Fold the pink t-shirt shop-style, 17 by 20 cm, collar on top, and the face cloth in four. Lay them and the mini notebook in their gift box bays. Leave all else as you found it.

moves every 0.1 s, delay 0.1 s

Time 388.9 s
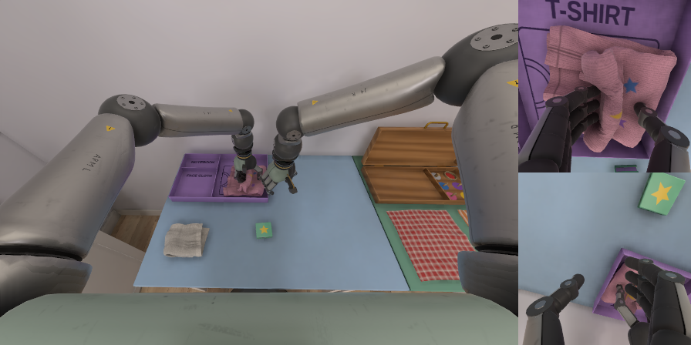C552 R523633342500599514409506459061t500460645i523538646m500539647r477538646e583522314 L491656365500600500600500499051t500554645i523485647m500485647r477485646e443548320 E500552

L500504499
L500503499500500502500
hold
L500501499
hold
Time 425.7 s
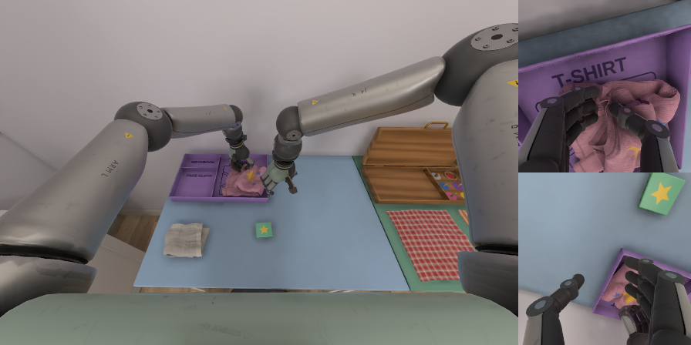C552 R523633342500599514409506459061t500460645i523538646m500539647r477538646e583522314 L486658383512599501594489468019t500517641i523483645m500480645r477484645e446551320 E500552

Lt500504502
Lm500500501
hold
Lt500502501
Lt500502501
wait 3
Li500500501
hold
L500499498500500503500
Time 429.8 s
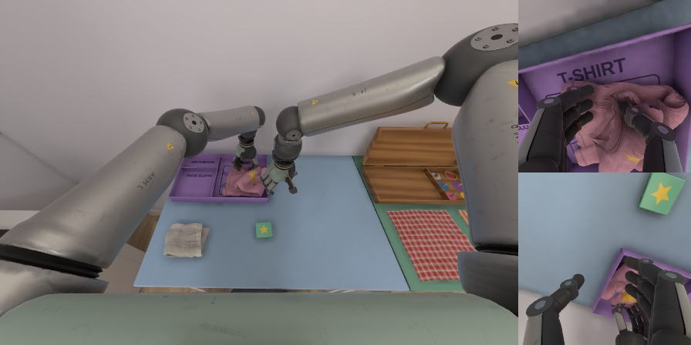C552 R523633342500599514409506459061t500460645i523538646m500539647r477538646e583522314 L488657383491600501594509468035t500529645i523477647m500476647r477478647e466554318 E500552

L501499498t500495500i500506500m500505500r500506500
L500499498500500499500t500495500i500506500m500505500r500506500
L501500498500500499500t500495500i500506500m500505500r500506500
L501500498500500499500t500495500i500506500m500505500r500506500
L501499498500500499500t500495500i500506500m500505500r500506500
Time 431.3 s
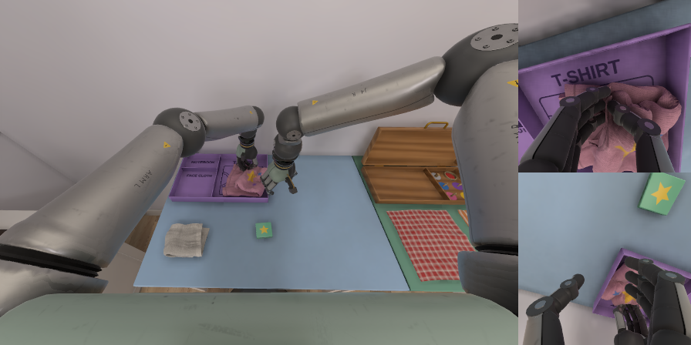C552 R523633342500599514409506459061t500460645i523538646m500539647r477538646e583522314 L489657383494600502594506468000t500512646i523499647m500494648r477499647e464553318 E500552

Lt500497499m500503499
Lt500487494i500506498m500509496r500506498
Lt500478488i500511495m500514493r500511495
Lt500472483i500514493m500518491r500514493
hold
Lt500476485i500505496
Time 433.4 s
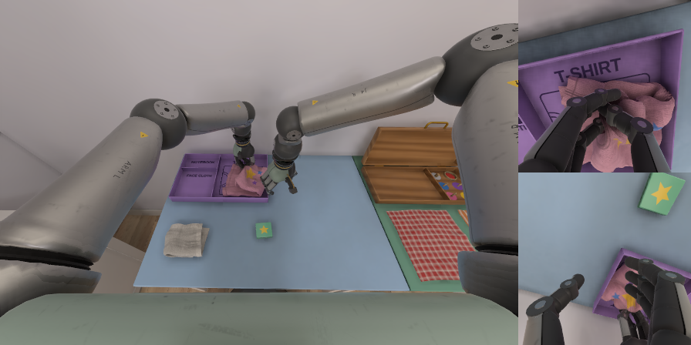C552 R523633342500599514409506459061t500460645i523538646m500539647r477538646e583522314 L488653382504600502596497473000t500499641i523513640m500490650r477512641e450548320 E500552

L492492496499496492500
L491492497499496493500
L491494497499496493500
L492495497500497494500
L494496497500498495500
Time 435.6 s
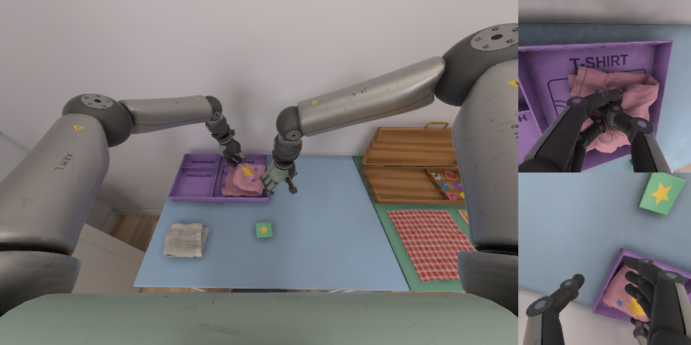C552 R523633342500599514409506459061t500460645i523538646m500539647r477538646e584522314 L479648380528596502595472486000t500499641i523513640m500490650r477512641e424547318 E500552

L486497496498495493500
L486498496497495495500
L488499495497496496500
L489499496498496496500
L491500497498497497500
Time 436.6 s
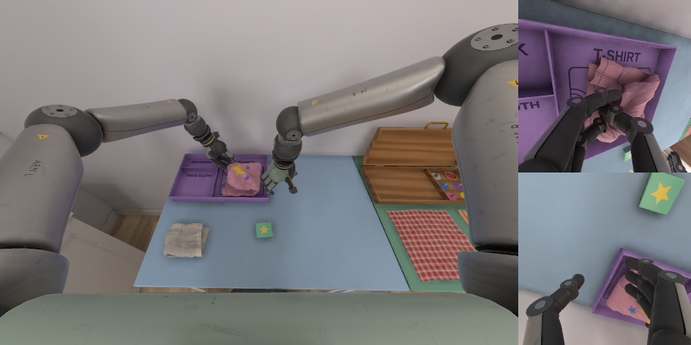C552 R523633342500599514409506459061t500460645i523538646m500539647r477538646e584522314 L470647378540592499592460499000t500499641i523513640m500490650r477512641e413549314 E500552

hold
hold
L501498499
hold
L501499499
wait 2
R497500502499502502500t500502500i500498500m500498500r500498500
R492500505499505504500t500505500i500495500m500495500r500495500 L499498499
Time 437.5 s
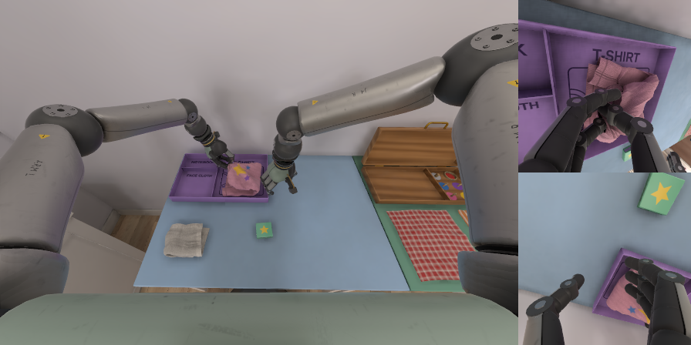C552 R523633342500599514409506459061t500460645i523538646m500539647r477538646e584522314 L470647378540592499592460499000t500499641i523513640m500490650r477512641e413549314 E500552

R488501508499508505500 L499498499
R484502510499510506500t500503500i500499500m500498500r500499500 L498498498
R481503511499511508500t500511498i500495499m500495499r500495499 L498498498
R480504511498512509500t500501500i500499500m500499500r500499500 L497497498
R480506512498513509500t500507499i500496500m500496500r500496500 L498497498
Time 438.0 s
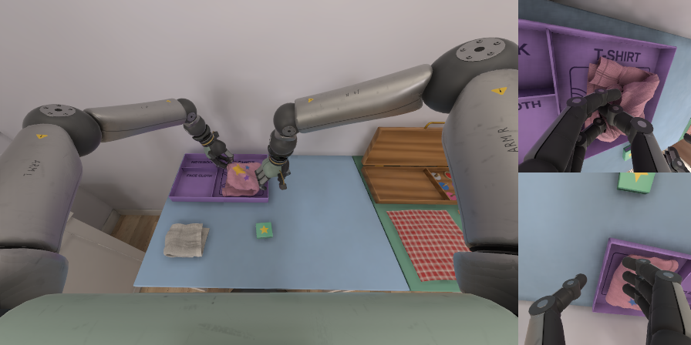C552 R515635347491599512403494475049t500467644i523533646m500533646r477533646e583528315 L469647378540592499591460499000t500499641i523513640m500490650r477512641e412549314 E500552

R480508512498513509500t500497501i500501501m500500501r500501501 L498497498
R481509511498511508500e495516504 L497498498
R483510509497510508500m500501500e493516504 L497498498
R487509506498508506500 L498498498
R491507505499506505500 L498498499
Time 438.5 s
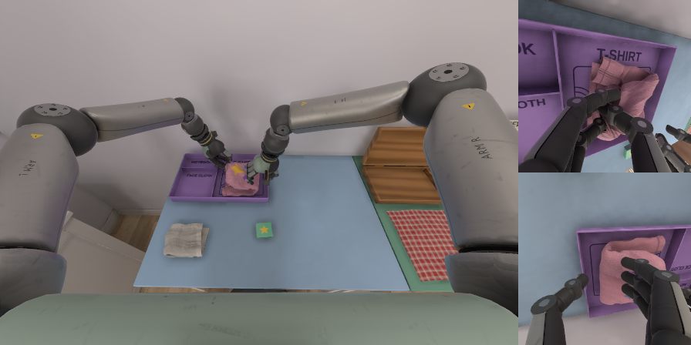C552 R504640353479597511402479497049t500466645i523533647m500533647r477533647e581536317 L468646378540592499591460499000t500499641i523513640m500490650r477512641e411548313 E500552

R495503502
hold
L501499498
R501499499
hold
hold
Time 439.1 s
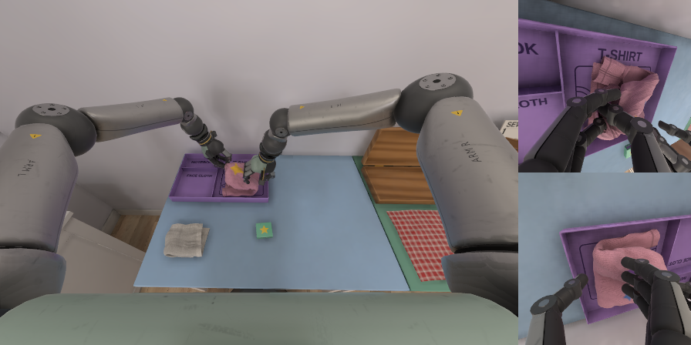C552 R502641355476596511403476501049t500466645i523533647m500533647r477533647e580538318 L467646378540592499592460499000t500499641i523513640m500490650r477512641e411548313 E500552

hold
Rt500501500i500499500m500499500r500499500
R500502499t500504500i500496500m500496500r500496500
R500506499500500499500t500505500i500495500m500495500r500495500
R500511500t500505500i500495500m500495500r500495500
R499514500500500498500t500507498i500496499m500497499r500497499
R499515500500500498500t500502500i500498500m500499500r500499500
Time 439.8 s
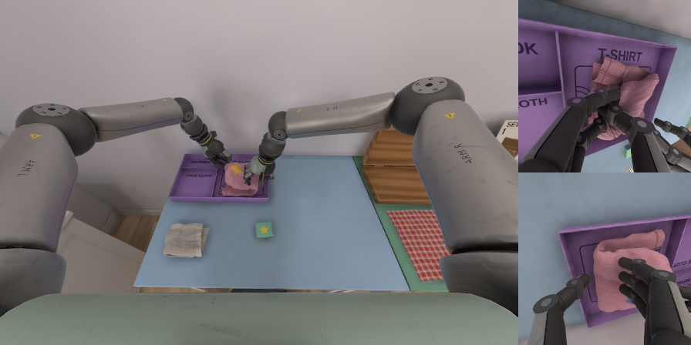C552 R502646355478597511403477501040t500471645i523528647m500528647r477528647e578541318 L467646378540592499592460499000t500499641i523513640m500490650r477512641e411548313 E500552

R498515499500500498500m500499500r500499500
R498515499
R497515499
R497512499
R498507499
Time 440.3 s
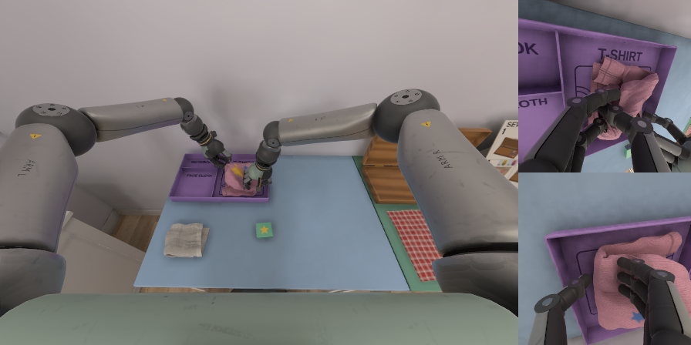C552 R500654355479597511402479501038t500471645i523527647m500527647r477527647e574546319 L467646378540592499592460499000t500499641i523513640m500490650r477512641e411548313 E500552

R499503499
R500500499
hold
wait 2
R501499499500500502500t500502500i500498500m500498500r500498500
R500500499500500504500t500505500i500494500m500495500r500495500
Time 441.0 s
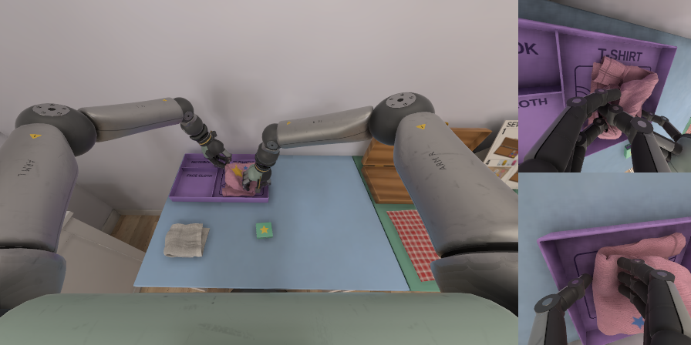C552 R500655355479597511402479501038t500471645i523527647m500527647r477527647e574547319 L467646378540592499591460499000t500499641i523513640m500490650r477512641e411548313 E500552

R500500499500500505500t500505500
R501500499500500505500t500505500i500494500m500495500r500495500
R500500499500500505500t500505500i500494500m500495500r500495500e507503500
R500500499500500504500t500505500i500494500m500495500r500495500
R500500499501500505500t500505500i500494500m500495500r500495500
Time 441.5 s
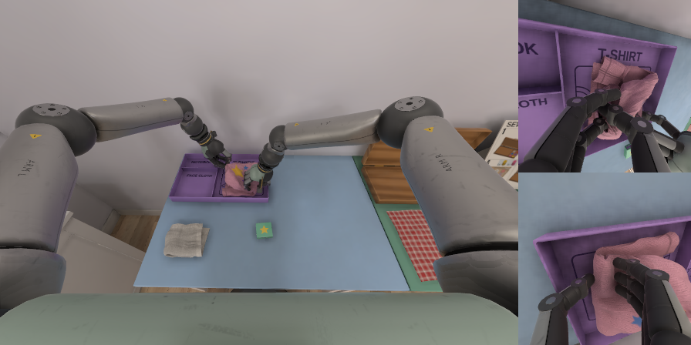C552 R499655355471595510404470501026t500477645i523519647m500521647r477521647e579548318 L467646378540592499592460499000t500499641i523513640m500490650r477512641e411548313 E500552

R500500499501500505500t500505500i500494500m500495500r500495500
R501500499500500505500t500505500i500494500m500495500r500495500
R500500499500500505500t500505500i500494500m500495500r500495500
R500500499500500504500t500505500i500494500m500495500r500495500
R499500499500500504500t500506500i500494500m500495500r500495500
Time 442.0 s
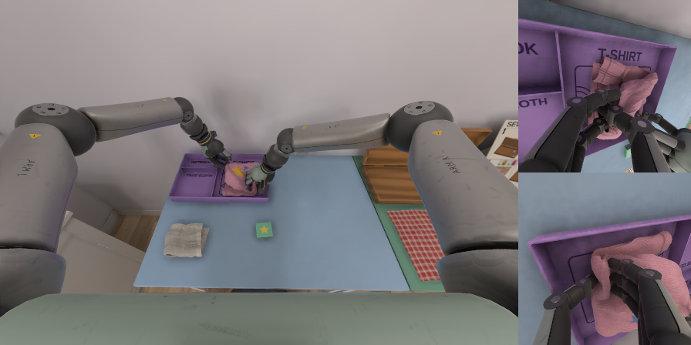C552 R499656355463592511407462501013t500484645i523512647m500514647r477514647e585551317 L467646378540592499592460499000t500499641i523513640m500490650r477512641e411548313 E500552

R500500499500500503500t500506500i500493500m500494500r500495500
Rt500506499i500493499m500494499r500494499
Rt500507499i500492499m500493499r500494500
Rt500507499i500493499m500492499r500494500
Rt500502499r500495500
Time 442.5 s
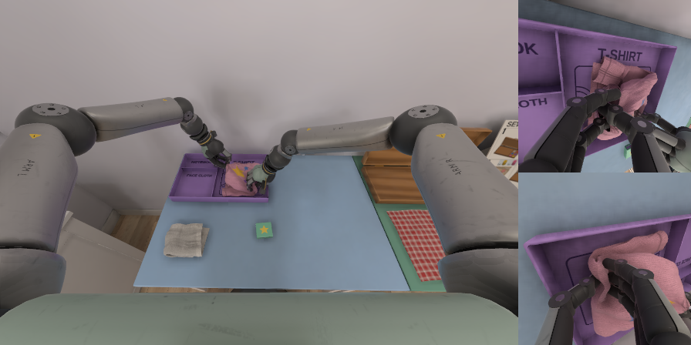C552 R498656355459591511409459501006t500487646i523505648m500511648r477508647e586552317 L467646378540592499592460499000t500499641i523513640m500490650r477512641e411548313 E500552

Rm500497499r500493500
Rt500509496i500494497m500493497r500496498
Rt500520492i500489495m500489495r500492496
Rt500528485i500485492m500484492r500488492
Rt500530484i500484492m500482492r500487493
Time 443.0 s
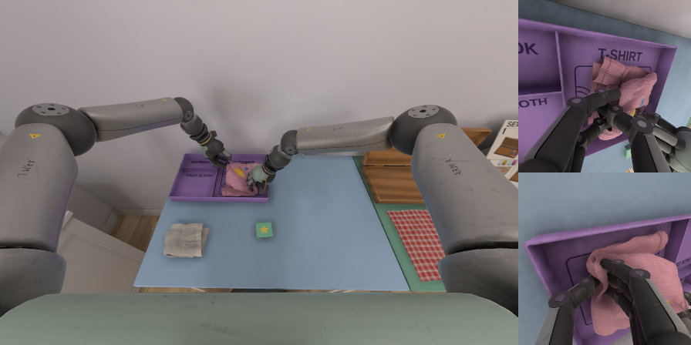C552 R498656355460591511409459501004t500488646i523502647m500510648r477503646e586552317 L467646378540592499592460499000t500499641i523513640m500490650r477512641e411548313 E500552

Rt500528484r500489494
hold
hold
Ri500487493
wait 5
L499499499
L498500499t500491493i500494502m500517492r500495501
L498500499t500510501i500480506m500500496r500480505
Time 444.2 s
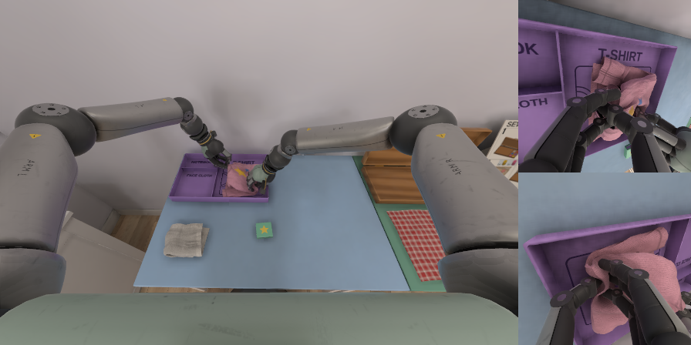C552 R498656355459591511409459501004t500489646i523500646m500511648r477498644e586552317 L467646378540592499592460499000t500499641i523513640m500490650r477512641e411548313 E500552

L498500498t500524503i500467507m500486498r500467506
L498500498t500530504i500464505m500480498r500464505
L498499499t500528503m500480499
Rr500496498 L500493499500500501500i500483500r500483500
L502486499499500503500t500509500r500492500
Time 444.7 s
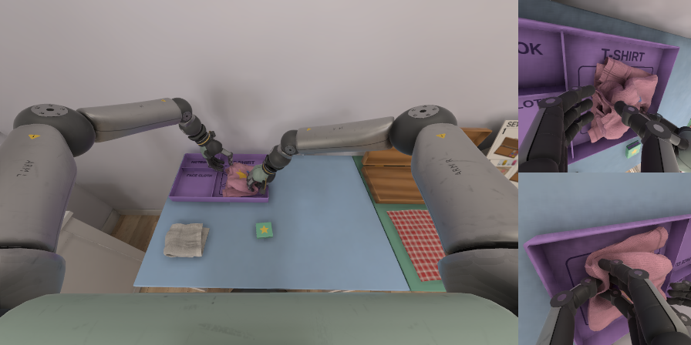C552 R499656355460591511409459501004t500490645i523500646m500511648r477496642e586552317 L466645378540592499592460499040t500529645i523473647m500471647r477473647e410548313 E500552

Re502513499 L502489499m500498500
Re507523496 L502495499
Re508530494
R501500499e506530494
Re505528493
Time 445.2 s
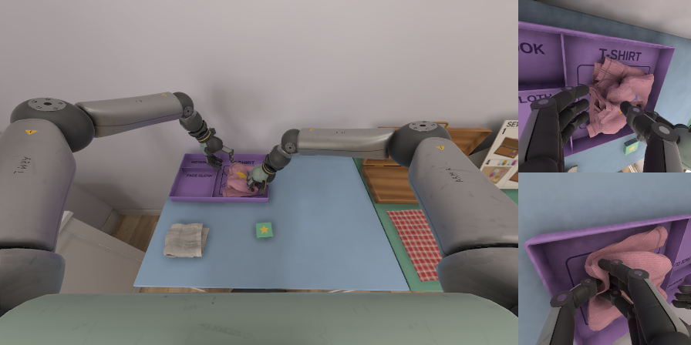C552 R498656355459591511409459501004t500490645i523500646m500511648r477496643e590562314 L466643378538593498593462499046t500532645i523469647m500469647r477470647e411546313 E500552

Re502528493
R501500499e500530492
Re499530491
R501500499e496529491
Re494528491
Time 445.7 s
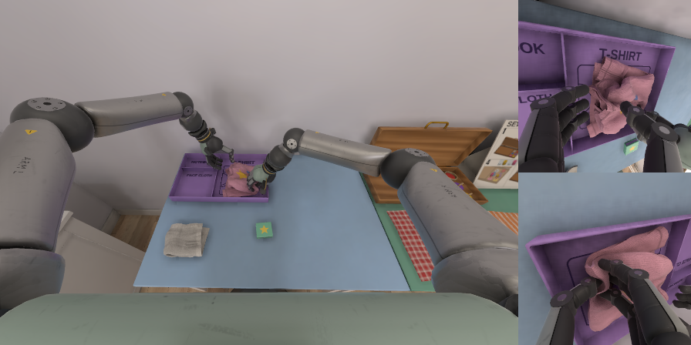C552 R498656355459591511409459501004t500490645i523500646m500511648r477496643e591578310 L466642378538592498592462499046t500532645i523469647m500469647r477470647e411546313 E500552

Re492529490
Re491527490
R501500498e489526490
R501500498500500499500e491518493 L503493499499500502500
Re493507498 L507485499498500505500
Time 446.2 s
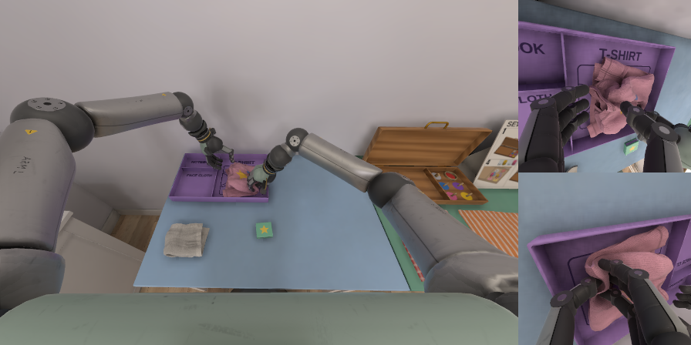C552 R499655355459591511409459501004t500490645i523500646m500511648r477496643e588591304 L467641378537593498593463500046t500532645i523469647m500469647r477469647e412545314 E500552

R500498499501500497500 L515483500498501508500
R499497499501500494500e489490509 L523487500497501511500
R497495499501500492500 L531492500497501513500
R497493499501501491500e483482514 L536494500497501514500
R497493498501501491500e483480514 L536498499497500514500
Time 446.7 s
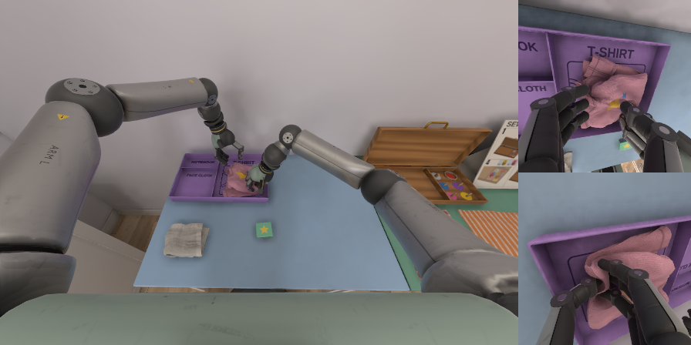C552 R498654355470595512405469501004t500490645i523499646m500511648r477496642e582587308 L479636378518598492598482499046t500532645i523469647m500469647r477469647e435539319 E500552

R497493498501500491500e481481513 L534501499498500513500
R497494498500500492500e481484511 L531505498498500512500
R498494498500500492500e481484510 L527508498498500511500
R498495499500500493500e483485508 L520506498499501508500
R498496499500500495500e487487506 L510501498501501504500
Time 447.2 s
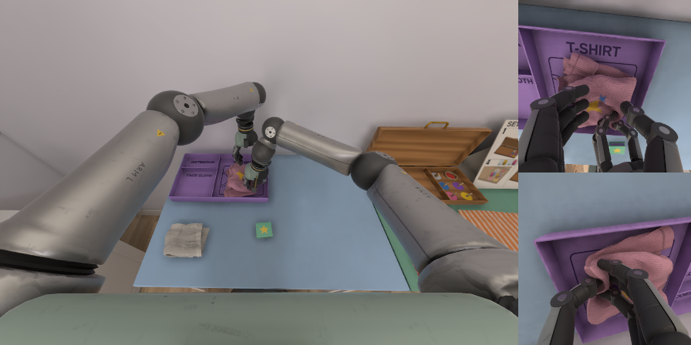C552 R496652355484598513401483501004t500490645i523499646m500511648r477496642e573578314 L494639378497599488600502499046t500532645i523469647m500469647r477469647e471547316 E500552

R498497499500500497500e492492504
Re496497502
hold
hold
L500499497
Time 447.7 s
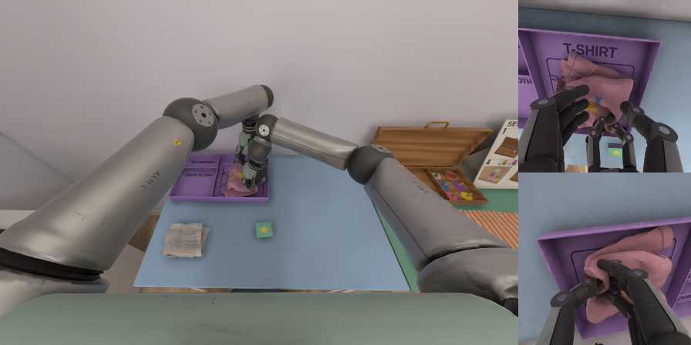C552 R496651355486598513401486501004t500490645i523498646m500511648r477495642e572575315 L494639379496599489600504499046t500532645i523469647m500469647r477469647e472547316 E500552

hold
hold
R499499498
hold
hold
hold
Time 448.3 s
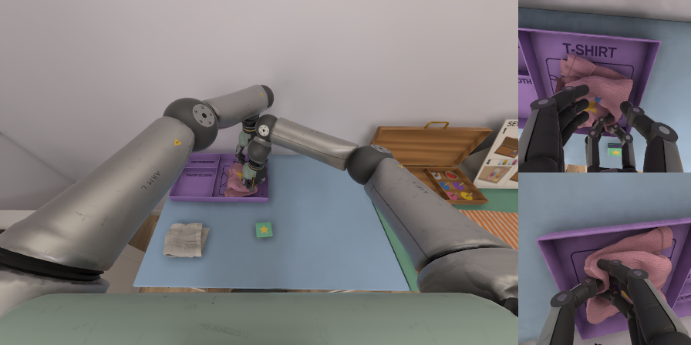C552 R496651355486598513401486501004t500490645i523498646m500511648r477495642e572575315 L494639379496599489600504499046t500532645i523469647m500469647r477469647e472547316 E500552

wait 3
R498496499500500501500 L498497497500500498500t500502500i500498500m500498500r500497500
R496492499500500502500e500493502 L497495497500500496500t500505500i500495500m500495500r500495500
R494487500499500503500e502485504 L496493497500500493500r500495500
R493484500499500504500e503482505 L495491496500500491500
R492482500499500505500e504481505 L495490496500500490500
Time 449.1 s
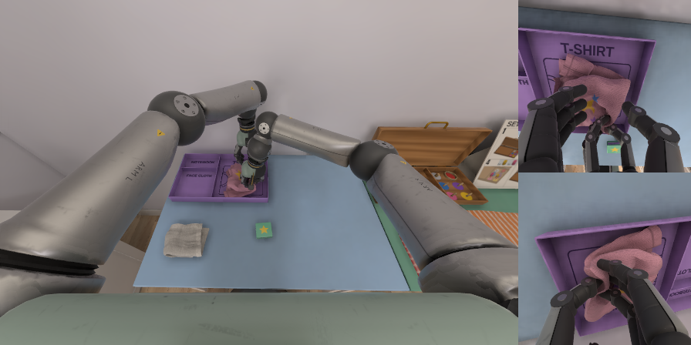C552 R494647355482598511402482501004t500490645i523498646m500511648r477495642e573571316 L493637379505599489600494499054t500536645i523465646m500465647r477465647e462544319 E500552

R492482500499500505500e504482504 L496490497501500491500
R495486500500500504500e503486503 L497492497501500493500
R497490499e501491502 L498494498500500495500
R498494499500500501500e499495501 L499496498500500497500
hold
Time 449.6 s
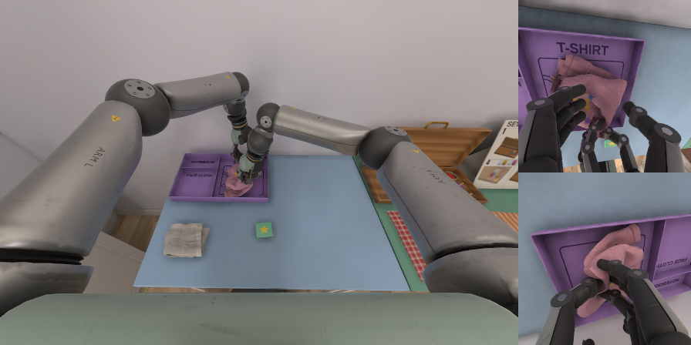C552 R491640355476597511403476501004t500490645i523498646m500511648r477495642e575564318 L493633378517598489599483499055t500537645i523464646m500464647r477465647e449541320 E500552

L500499498
hold
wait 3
L499500497
hold
hold
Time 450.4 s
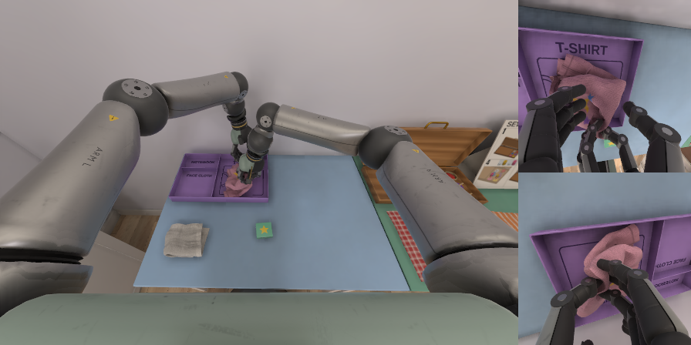C552 R491640355476597511403476501004t500490645i523498646m500511648r477495642e575564317 L492633378517598489598483499055t500537645i523464646m500464647r477465647e448541320 E500552

hold
hold
R501499499500500501500 L503501496500501500500
R501499499500500502500e504497500 L506504494501503501500
R502499499500500503500e507495500 L510508493502505501500
R502498499500500504500e510496499 L511512492502507502500
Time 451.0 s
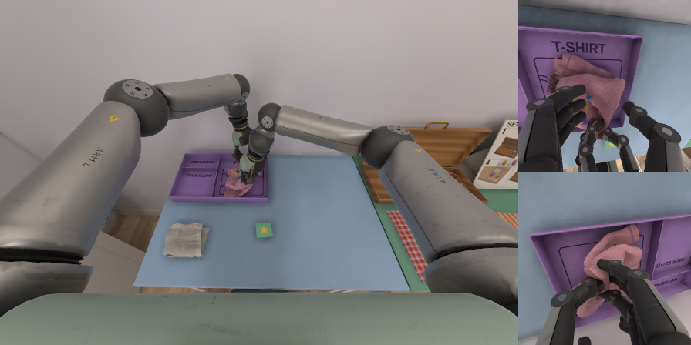C552 R492640355474596511404473501004t500490645i523498646m500511648r477495642e577563317 L495635377516598490598483495055t500537645i523464646m500464647r477465647e449541320 E500552

R502499499500500504500 L508515493502507502500
R502500499500500503500 L505516495502505502500
R501501499500500503500m500480491 L502517497501504502500
R501500499500500503500 L501517497501504501500
R501500499500500503500 L501515497501503501500
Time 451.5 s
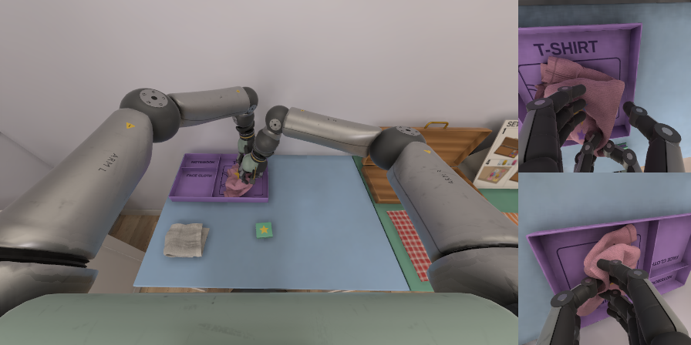C552 R492641355468594510405467501004t500490645i523498646m500512648r477495642e582564316 L498645375511599491598487484055t500537645i523464646m500464647r477465647e454546320 E500552

L500511497500502501500
L500504498
R500499498
hold
hold
hold
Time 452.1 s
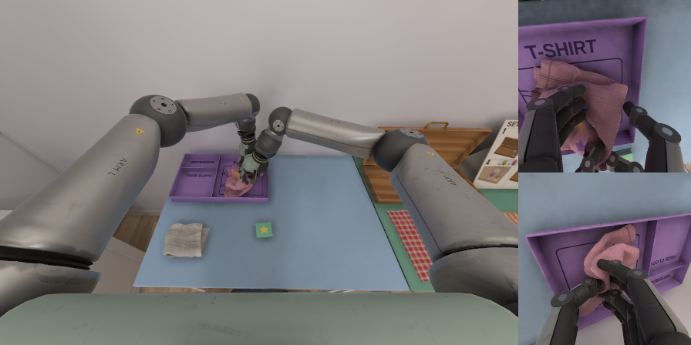C552 R492641355466594510406466501004t500490645i523498646m500512648r477495642e583565316 L498648375510599491598488482055t500537645i523464646m500464647r477465647e456548320 E500552

R500499499500500501500 L500502498500501502500t500498500i500502500m500502500r500502500
R500499499500500503500 L501504499499502504500t500495500i500505500m500505500r500505500
R501500499501500503500 L502505499499502504500
R502500499501500503500 L503505499499502504500t500495500i500505500m500505500r500505500
R500499499500500503500 L501505498499502505500t500495500i500505500m500505500r500505500
